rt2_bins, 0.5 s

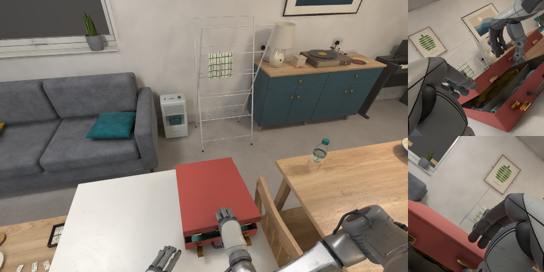R 460 -157 142, 66 -3 -75, 75 -2 67, 37, tips 14 24 134, 25 77 136, 6 77 135, -11 78 132. L 358 40 112, 50 -35 -79, -64 46 -61, 104, tips 9 10 133, 25 -113 135, 6 -113 136, -11 -113 131. Base. Head -13 40. Camera 135 -20 850, 75 -17 -64, -23 -97 0

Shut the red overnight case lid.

0 125 128 107 128 122 128 164 128 127 129 128 128 128 128 128 128 128 128 128 128 128 128 128 128 128 0 128 128 128 128 128 128 128 128 128 128 128 128 128 128 128 128 128
